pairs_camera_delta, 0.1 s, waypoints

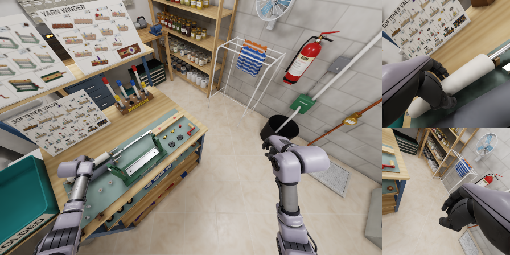R 357 110 606, 2 53 85, 14 -84 52, 16, tips 15 31 124, 22 63 125, 5 62 125, -11 40 66, -27 38 59. L -643 241 815, 0 58 82, 70 59 -41, 54, tips 15 -13 125, 24 -81 126, 5 -81 126, -11 -40 66, -27 -38 59. Base. Head 0 55. Camera 852, 0 -57 -82

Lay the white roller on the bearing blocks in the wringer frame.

R: position x=+0 y=+0 z=+0 rotation rx=-0.4 ry=+0.3 rz=+0.4 grip=+1 thumb thumb_x=+0 thumb_y=+0 thumb_z=+0 index index_x=+0 index_y=+0 index_z=+0 middle middle_x=+0 middle_y=+1 middle_z=+1 ring ring_x=+0 ring_y=+0 ring_z=+0 little little_x=+0 little_y=+0 little_z=+0 | L: position x=+0 y=+0 z=+0 rotation rx=+0.1 ry=-0.6 rz=-0.3 grip=-13 thumb thumb_x=+0 thumb_y=-7 thumb_z=+0 index index_x=+0 index_y=+6 index_z=+0 middle middle_x=+0 middle_y=+7 middle_z=+0 ring ring_x=+0 ring_y=+0 ring_z=+0 little little_x=+0 little_y=+0 little_z=+0 | base forward=+0 left=+0 turn_left=+0.0 | head pan=+0.2 tilt=+0.0
